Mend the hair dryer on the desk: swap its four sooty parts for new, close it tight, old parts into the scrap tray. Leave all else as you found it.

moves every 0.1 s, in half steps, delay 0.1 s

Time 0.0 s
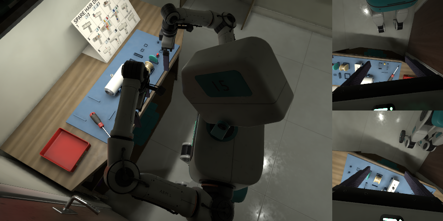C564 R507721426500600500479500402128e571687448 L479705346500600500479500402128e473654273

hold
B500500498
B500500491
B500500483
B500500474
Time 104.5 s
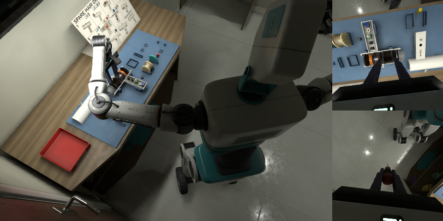C564 R653706425500600500400500501029e706673383 L432753417500600500455500411046e442689342

L500540500
L500522500
hold
L500500500
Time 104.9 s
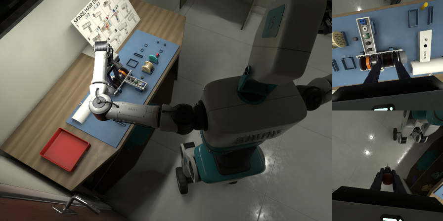C564 R653706425500600500400500501029e706673383 L432759417500600500454500411046e442690342

hold
L500500500500500500460
L500500500500500500460
L500500500500500500460
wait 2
L500500500500500500490
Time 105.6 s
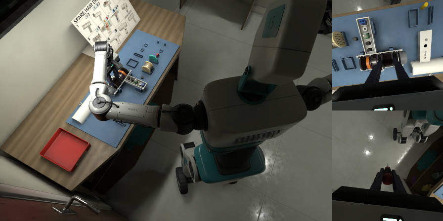C564 R653706425500600500400500501029e706673383 L432759417500600500455500411041e442690342

L500500500500500500490
L500500500500500500490
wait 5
L500476500
L498450499
L498424496
L493410486500498500500
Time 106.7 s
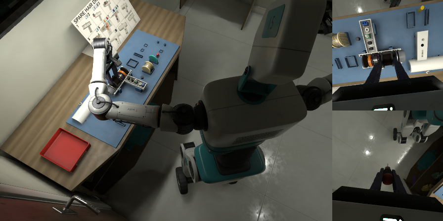C564 R653706425500600500400500501029e706673383 L431749416500600500454500411041e442688342

L475424454499494502500
L455452424499488504500
L444480404499486504500
L441496397499486504500
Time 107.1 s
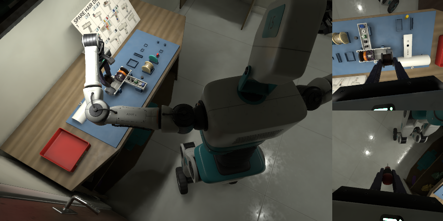C564 R653706425500600500400500501029e706673383 L423738402497600500461499408041e441686330

L440504396498486506500
L440504396500484507500
L441502397501484506500e512506419
L441502397501486506500e516510426
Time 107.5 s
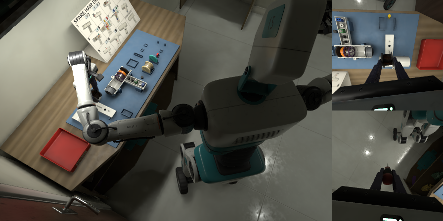C564 R653706425500600500400500501029e706673383 L410738379493600501472498404041e443687311

L440504396498486506500e518508430
L440502396500484507500e519504436
L440502396500484507500e523504441
L441502395501486506500e525504449
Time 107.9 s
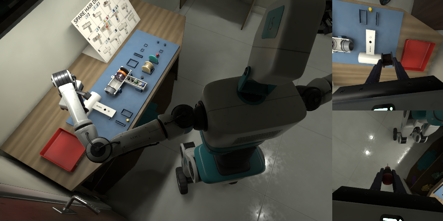C564 R653706425500600500400500501029e705673384 L397739356488599500483498401041e447688296

L441502397501486506500e524504454
L440502396502484508500e523506460
L440504396502484508500
L441508397501486506500
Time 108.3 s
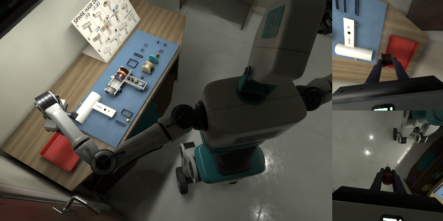C564 R653706425500600500400500501029e706673383 L384740333484599500495499400041e452689287

L448522409501488506500
L457540425500490507500
L474550453499492504500e511516488
L489548480
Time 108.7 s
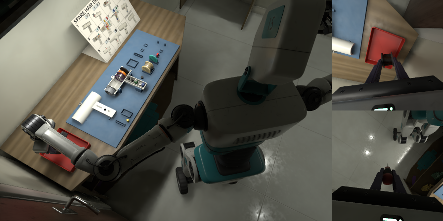C564 R653706425500600500400500501029e706673383 L375747317481598500502500400041e455690284

L496530495
hold
hold
L501498503
hold
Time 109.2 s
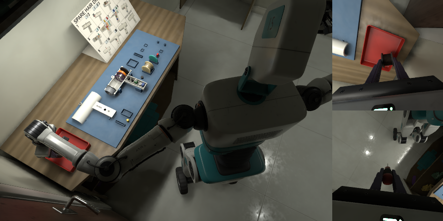C564 R653706425500600500400500501029e706673383 L374751316480598499503500400041e455691284

hold
hold
L500526500
L500550500
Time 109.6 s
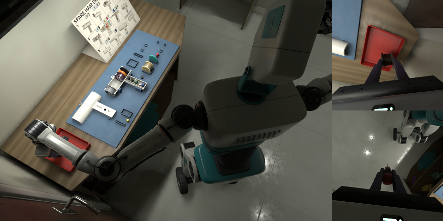C564 R653706425500600500400500501029e706673383 L374753317480598499503500400041e455691284

L500554500
L500544500502500501500
L500526500
hold
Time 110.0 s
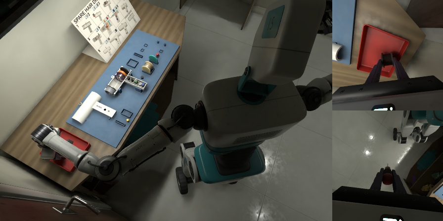C564 R653706425500600500400500501029e706673383 L374763317480598500503500400041e455693283

hold
hold
L500500500500500500515
L500500500500500500511
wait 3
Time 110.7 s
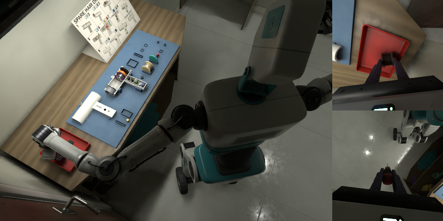C564 R653706425500600500400500501029e706673383 L374763317480598500503500400050e455693283

hold
hold
hold
L500474500e500504500
L501444503
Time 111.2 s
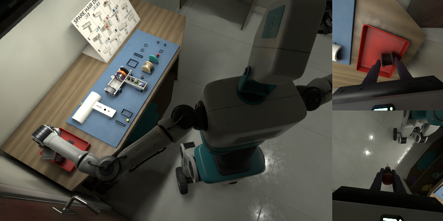C564 R653706425500600500400500501029e706673383 L374761317480598500503500400052e455693283

L508420513498502499500
L519414532498504499500
L536438565498508496500e490492515
L550470590499510494500
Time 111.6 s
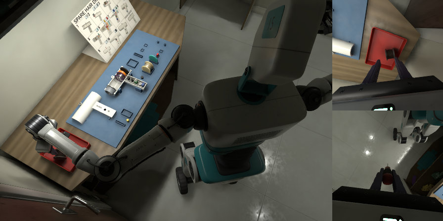C564 R653706425500600500400500501029e706673383 L379745324481598500499500400052e454690285

L557492604499512494500
L559500605497512493500
L561500606497512493500
L561500606499512494500
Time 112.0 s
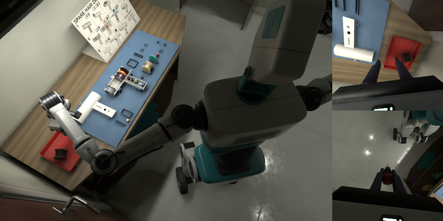C564 R653706425500600500400500501029e706673383 L391743347485599499490498400052e450688291

L561500606499512494500e477500552
L561502606499512494500e474500560
L559502605500512493500e475498565
L559500605500514493500
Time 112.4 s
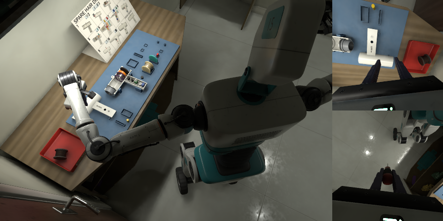C564 R653706425500600500400500501029e705673384 L405744370488599499481497402052e444688304

L559500605499514494500
L559500605499512494500
L559500605502512494500
L561500606502512494500
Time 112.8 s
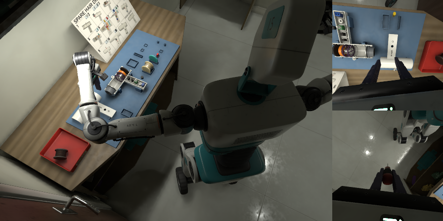C564 R653706425500600500400500501029e705673384 L418744394493600499472497404052e441687322

L559500605501512496500e501492595
L558500607501514496500e508488595
L558500607501514496500
L559500605501512496500
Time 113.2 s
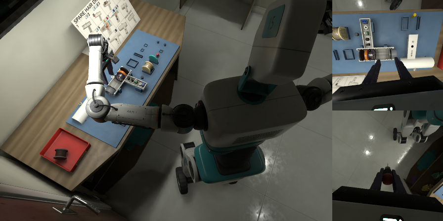C564 R653706425500600500400500501029e706673383 L431744417496600499462498407052e442686344

L558504600501512496500
L552510591502510497500
L537522566502508497500
L522530539
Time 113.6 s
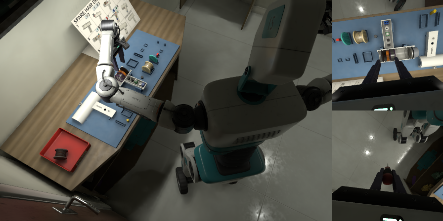C564 R653706425500600500400500501029e706673383 L442746436500600499455499411052e448686362

L509520518
L501506506
hold
hold
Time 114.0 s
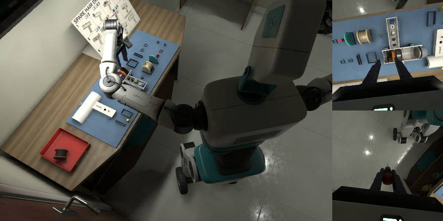C564 R653706425500600500400500501029e706673383 L443749438500600500455500411052e449687364

hold
L500500500500502500462
hold
hold
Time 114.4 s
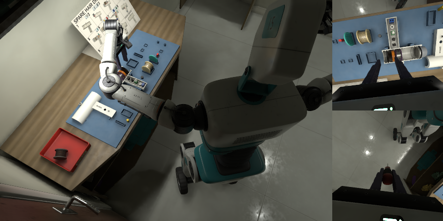C564 R653706425500600500400500501029e706673383 L443749438500600500454500411052e449687364

hold
hold
hold
hold
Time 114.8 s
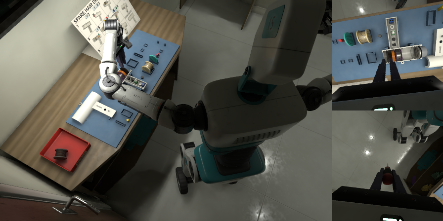C564 R653706425500600500400500501029e706673383 L443749438500600500454500411014e449687364

hold
L500512500
L500534500
L500548500
L500546500
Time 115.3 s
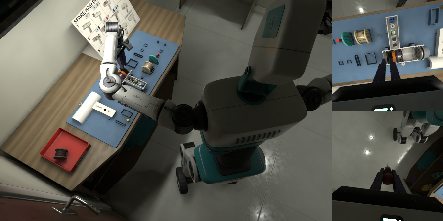C564 R653706425500600500400500501029e706673383 L443755438500600500454500411014e449689364

L500532500
L500514500
hold
hold
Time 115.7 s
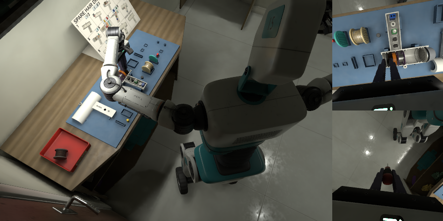C564 R653706425500600500400500501029e706673383 L443759438500600500454500411014e449691364

L500500500500500500486
hold
hold
hold
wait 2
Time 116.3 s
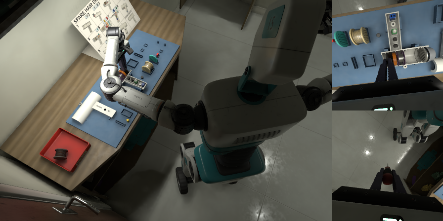C564 R653706425500600500400500501029e706673383 L443759438500600500454500411005e449691364

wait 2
L500476500
L498446499
L495418494
L489406480500498500500
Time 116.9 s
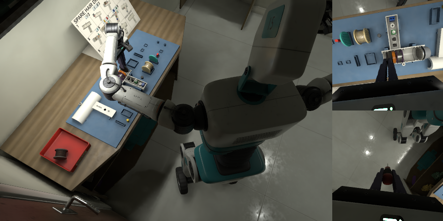C564 R653706425500600500400500501029e706673383 L442749438500600500454500411005e449687363

L470426448500492500500
L450460413498488499500
L440486396499486497500
L438498392498486499500
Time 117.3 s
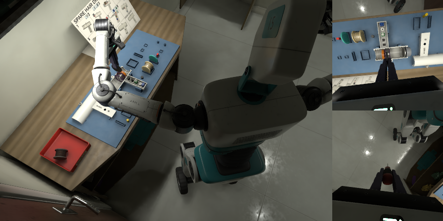C564 R653706425500600500400500501029e706673383 L433738422500600501461501408005e443685348

L439504391498486499500
L439504391498484499500
L438504392500484500500
L438504392499486502500
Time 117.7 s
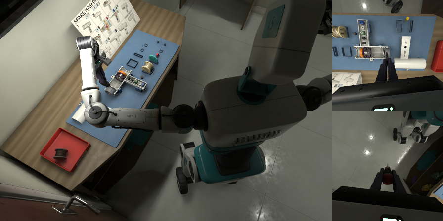C564 R653706425500600500400500501029e706673383 L419738398500600501472501404005e441686327

L436504391497486501500
L436502391498486499500
L438502392500486500500e512508433
Re499502502 L438502392500486500500e513512441
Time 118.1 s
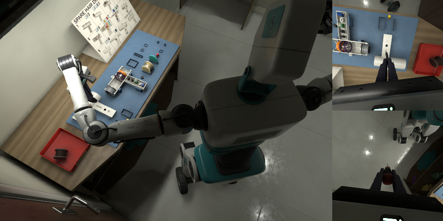C564 R653706425500600500400500501029e706673383 L406739374500600501482501402005e443687310

L438504392499484502500
L438504392499484502500
L439504391497486501500
L438506392497486501500
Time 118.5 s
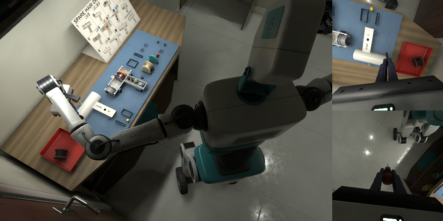C564 R653706425500600500400500501029e705673384 L392740351500600501494501400005e446688300

Re500498500 L441522402499486502500e508506481
L451538416499488502500e505506486
L468550447e504504491
L486550478499498502500e506506492
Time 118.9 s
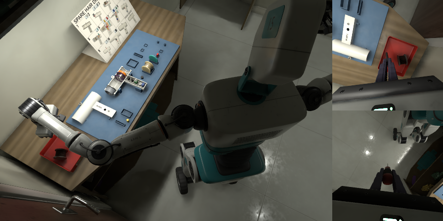C564 R653706425500600500400500501029e706673384 L382747333501600500502500400005e447689297

L496530495
L500510500
hold
hold
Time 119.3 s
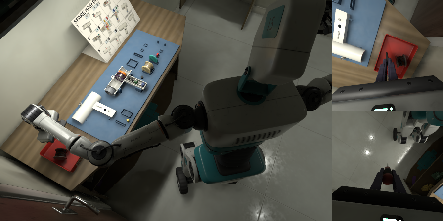C564 R653706425500600500400500501029e706673384 L381751332500600500502500400005e447690297

hold
L500524500
L500550500
L501556498
L501546498
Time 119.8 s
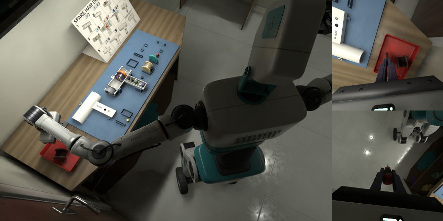C564 R653706425500600500400500501029e706673384 L381758332500600500502500400005e447690296

L501526498
hold
hold
hold
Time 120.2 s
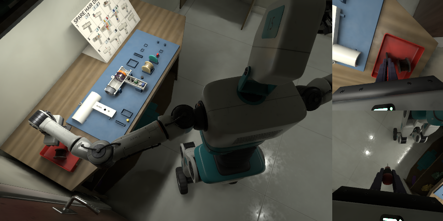C564 R653706425500600500400500501029e706673384 L382763332500600500502500400005e448690296

L500500500500500500517
hold
hold
hold
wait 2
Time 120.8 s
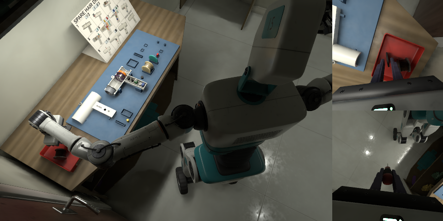C564 R653706425500600500400500501029e706673384 L382763332500600500502500400022e448690296

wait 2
L500472500
L501442503e500500500
L512420515500502500500e501498498
L524412533500504500500e498494503
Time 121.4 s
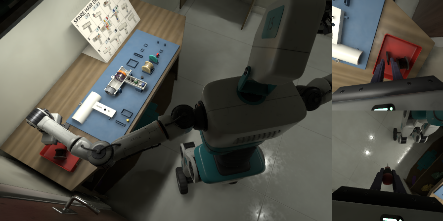C564 R653706425500600500400500501029e706673384 L382755332500600500502500400022e448690296

L545438562500510500500e497496505
L564474587500514500500e496498507
L574494598498516499500e494502515
L574498601499516497500
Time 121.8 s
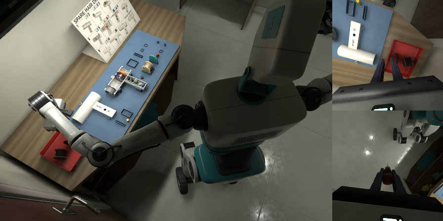C564 R653706425500600500400500501029e705673384 L393744347499600500494500400022e447690297

L576500602501516498500
L574502601501516498500
L574502601501516498500
L574500601501514498500
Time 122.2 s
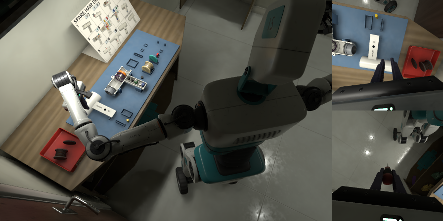C564 R653706425500600500400500501029e706673384 L409744369499600500482500402022e444688305

L575500599501514498500
L575500599501516498500
L572500600501516498500
L572500600501516498500
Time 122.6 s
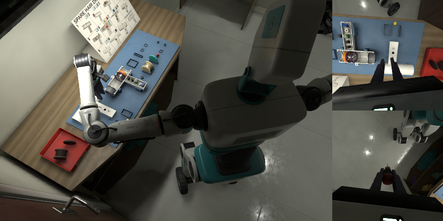C564 R653706425500600500400500501029e706673384 L425744391500600500471500404022e441687321

L572500600500516500500
L574500598500516500500e506490591
L570506596501514498500e510488589
L563512586503512499500
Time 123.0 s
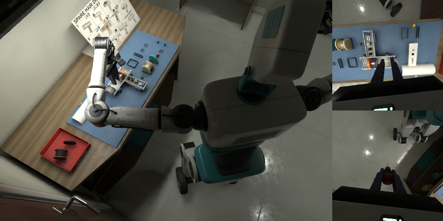C564 R653706425500600500400500501029e706673384 L441744413500600499460499408022e442685341

L546526560502510501500
L526534537
L509524516501502498500
L501508503
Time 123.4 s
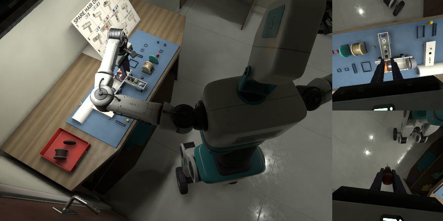C564 R653706425500600500400500501029e706673384 L450749424500600499455499411022e444686350

hold
hold
L500500500
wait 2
L500518500
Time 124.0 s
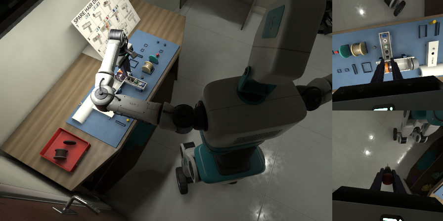C564 R653706425500600500400500501029e706673384 L450750424500600500454500411022e444686350

L500536500
L500544500
L500542500
L500538500
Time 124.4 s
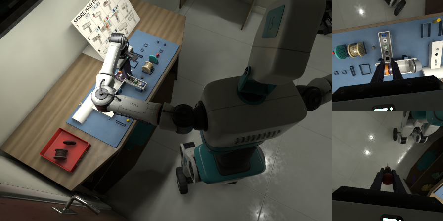C564 R653706425500600500400500501029e706673384 L450757424500600500454500411022e444688350

L500530500502500501500
L500516500
hold
hold
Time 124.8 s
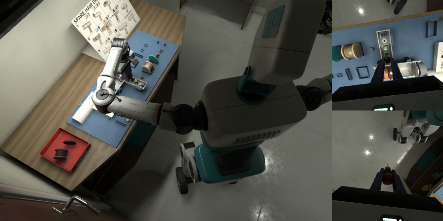C564 R653706425500600500400500501029e706673384 L450762424500600500454500411022e444690350

L500500500500500500478
hold
hold
hold
hold
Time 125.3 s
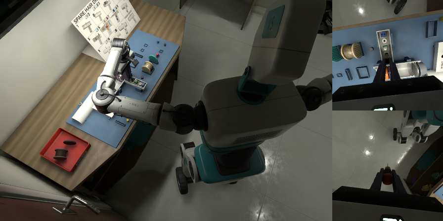C564 R653706425500600500400500501029e706673384 L450762424500600500454500411013e444690350

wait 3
L500474500
L499446497
L491420484500498500500
L479414464498496499500
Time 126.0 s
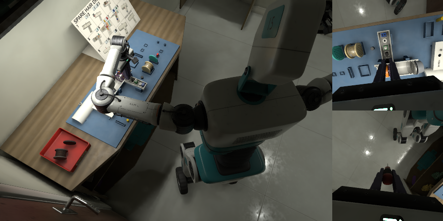C564 R653706425500600500400500501029e706673384 L450755424500600501454500411013e443687348

L460440431498490499500
L445478402498488499500
L437498390500486500500
L435502389500486500500
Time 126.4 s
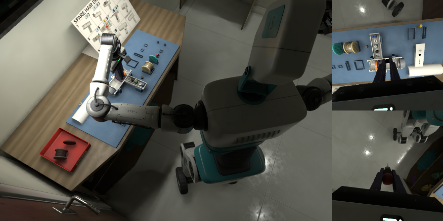C564 R653706425500600500400500501029e706673384 L440744407500600501461501408013e441686329

L437502390497486501500
L438504388497486501500
L437504387497486501500e518510409
Re499502502 L435504389498486499500e523514416
